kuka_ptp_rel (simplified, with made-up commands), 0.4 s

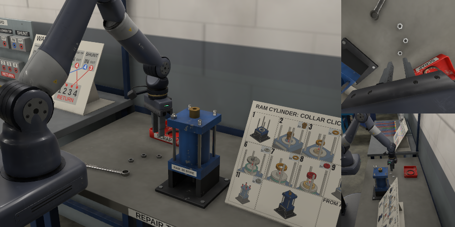R joints 11 46 91 0 44 13, 500 -85 105, -1 0 -100, 41 91 0, 29. Torso joints 561. Base. Camera -528 -850 665, 77 53 -36, 57 -82 -2

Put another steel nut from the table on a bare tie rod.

PTP_REL {A1 -0.79, A2 7.68, A3 -0.95, A4 -0.24, A5 -7.07, A6 -19.38}
